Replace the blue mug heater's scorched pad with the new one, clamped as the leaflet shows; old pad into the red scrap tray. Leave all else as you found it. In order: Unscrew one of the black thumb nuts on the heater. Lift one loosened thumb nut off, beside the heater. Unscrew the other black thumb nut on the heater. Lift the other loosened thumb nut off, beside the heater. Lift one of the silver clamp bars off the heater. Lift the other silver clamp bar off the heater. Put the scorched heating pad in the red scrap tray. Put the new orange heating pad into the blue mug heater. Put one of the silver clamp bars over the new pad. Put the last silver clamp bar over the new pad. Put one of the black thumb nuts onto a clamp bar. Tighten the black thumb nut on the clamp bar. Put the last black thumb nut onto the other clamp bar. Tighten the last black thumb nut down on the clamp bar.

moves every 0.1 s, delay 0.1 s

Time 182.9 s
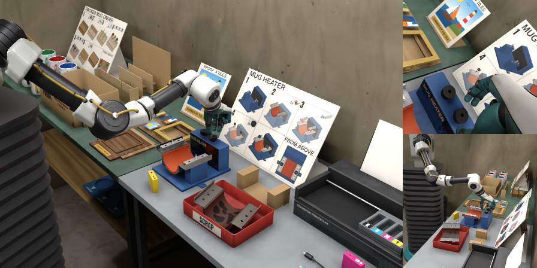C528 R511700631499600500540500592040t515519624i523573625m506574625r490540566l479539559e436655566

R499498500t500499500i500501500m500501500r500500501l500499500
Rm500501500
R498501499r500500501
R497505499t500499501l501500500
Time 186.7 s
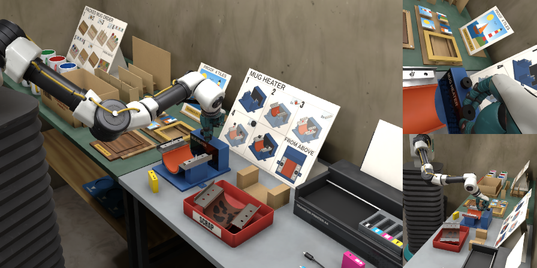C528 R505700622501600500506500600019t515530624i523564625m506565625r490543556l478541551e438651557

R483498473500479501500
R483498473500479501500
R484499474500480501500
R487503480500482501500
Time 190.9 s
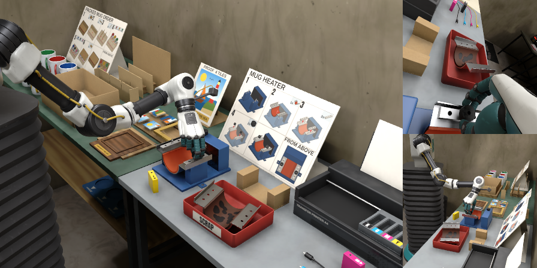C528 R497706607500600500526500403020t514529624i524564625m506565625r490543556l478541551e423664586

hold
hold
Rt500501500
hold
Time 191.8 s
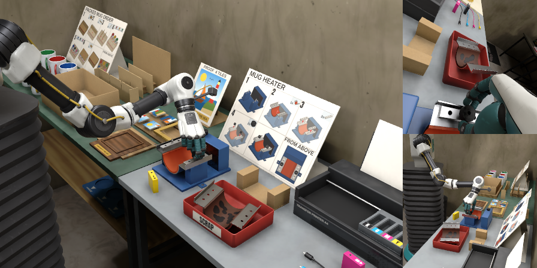C528 R497706607499600500542501409026t515526624i523567625m506567625r490543556l478541551e422665584

R498497499500440499500t500499500m500501500r500499502l501498503
R498497499500440499500t500499500i501501500m500501500r500498506l500498505
R499498500501440500500r500498505l500499504
R499498501501440500500r500497504l500499502
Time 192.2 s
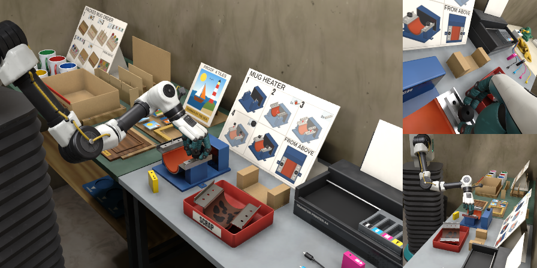C528 R496706606500600499595500470030t515524624i523569625m506569625r490541560l478539554e417671560

R499498501501440500500r500498503l500500502
R498498501501443500500r500499503
R499498501501447501500
R499497502501453501500r500500502l501500502
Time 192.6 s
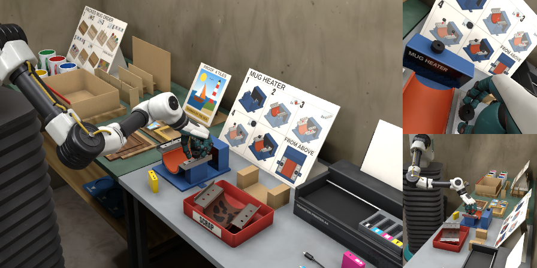C528 R496706606500600499588500548030t515524624i524570625m506569625r490539564l478539557e424656532

R501497501501461500500r500500502
R501498501501467500500r500501501
R501498500501469501500r500501501l500500501
R500497500501468501500l500500501
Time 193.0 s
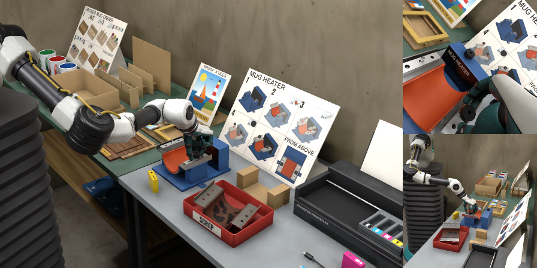C528 R496706606500600499550500587030t515524624i524570625m506569625r490540565l479539559e432641526

R500497500500467500500
R500498501500467500500
R499498501500464500500
R499498501500459500500
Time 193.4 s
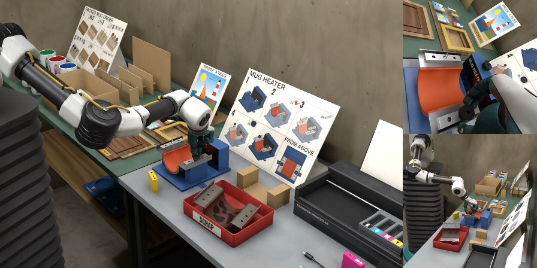C528 R497706606500600499506501600030t515524624i524570625m506569625r490540566l479539559e436640532

R499498501500456500500t500503500i500497500m500497500
R498498501500455500500t501504500i500498500m500498500
R498499501499456500500t500502500i500498500m500498500
R498498501499460500500t500506499i499497499m500497499
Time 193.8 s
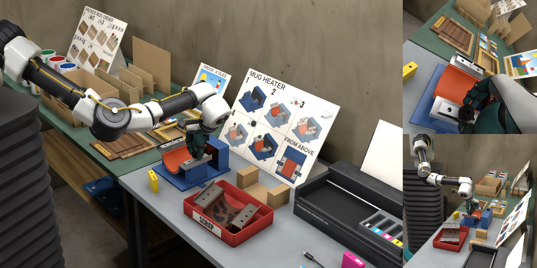C528 R497706606501600501448500586026t515527624i524568625m506567625r490540566l479539559e440646551

R497498501499473501500t500499500i500499500m500499500
Rt500499500
R497498498
Ri500496500m500496500
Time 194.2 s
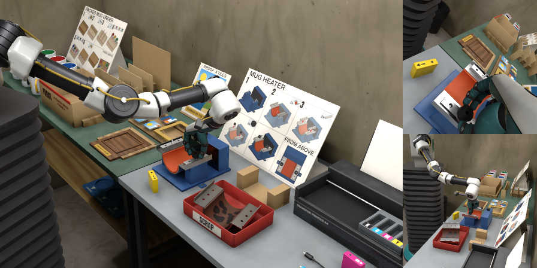C528 R497706607499600501424499565025t515526624i524567625m506566625r490540566l479539559e443645570

hold
Rt500502500i500499500m500499500
Rt501510498i499497499m500497498r500500498l500500499
Rt501518495i499493498m500494497r500500497l500500497
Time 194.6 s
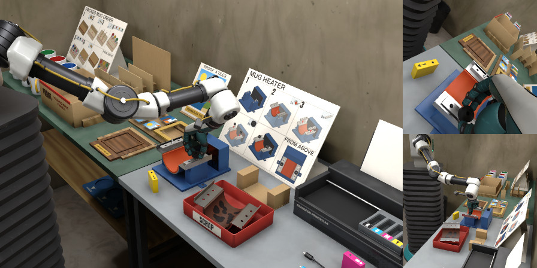C528 R496706607500600500425500566023t515527624i524565625m506564625r490540566l479539559e443645570

Rt502521494i499491497m499491496l501500497
R498498499500503500500t502519494i499490497r500500497
R498498499500517499500t502519494i498489497m499490497r500500497l501501498
R498498499500532499500m500491497l500500498
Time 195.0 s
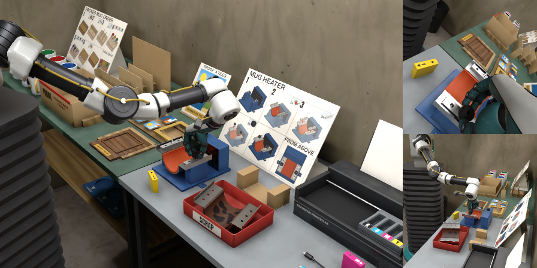C528 R497706606500600500427500569019t515530624i524564625m506563624r490540562l479539556e443645569

R498497499500541499500t502517495m500493498r500500497l500500498
R498498499500544500500t502519494m500492497l500500498
R498498499501546500500r500501497l500501498
R498498500501543500500l500501498
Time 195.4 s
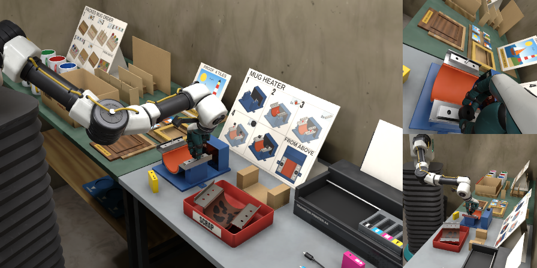C528 R497706606500600499475501597019t514530624i524564625m505563625r491540559l479540554e439646546

R498498500501538500500i498488496l500501498
R498498500500535500500r499501498
R498498500500533499500
R498498501500533499500
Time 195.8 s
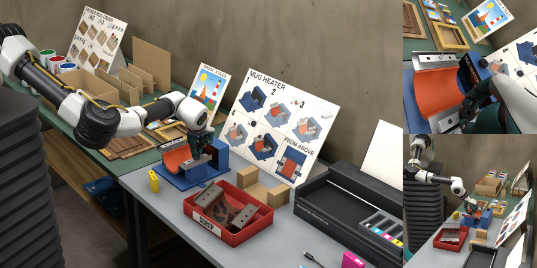C528 R496706606499600499527501596018t514530624i524564625m505563625r490541557l478541551e436639530

R498498501500533499500t504519494r500502499l500501499
R499498501501533500500
R499498500500535500500
R499498501500543499500
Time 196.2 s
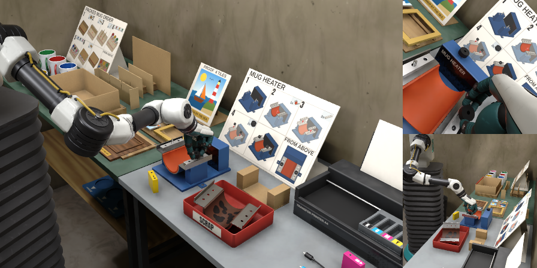C528 R496706606499600500567500574018t514530624i524564625m505563625r490543556l478542551e431642526

R499498501499549499500
R499498501500555499500
R499498500500559500500
R499498500499560500500
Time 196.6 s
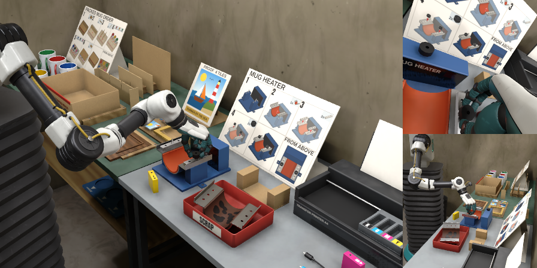C528 R496706606500600501599500515018t514530624i524564625m505563625r490543556l478542550e422660536

R499498501498561500500
R499498501498560500500
R499498501499560500500
R499498500499561500500
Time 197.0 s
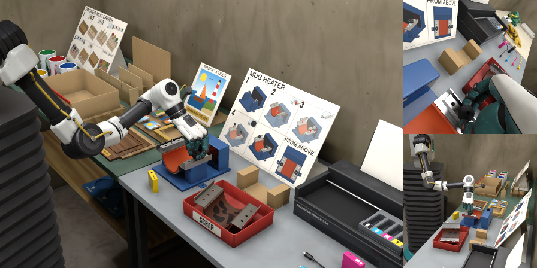C528 R496706606500600501577501436018t515530624i524564625m505562625r490543556l478542550e417671565

R499498500499556500500t502515496i498491498m500494498
R499497500498537500500t501505499i499497499m500498499
R499497500499516500500t500499500i500501500m500501500
Rt501498500i500503500m500502500
